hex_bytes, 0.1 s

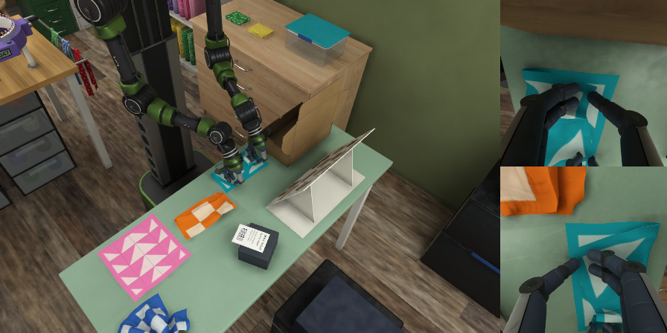R -41 1186 914, 0 100 0, -70 0 72, 11, tips 0 -15 146, 12 14 147, -12 14 146. L 56 1185 1033, 0 100 0, 70 0 -72, 12, tips 0 15 145, 12 -14 147, -12 -14 147. Base. Camera 1204, 2 77 64, 100 -2 0

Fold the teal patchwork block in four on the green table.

7F87FF811800800800E73800800800800800800800800800800800800800800800E83800800800800800800800800800800800800
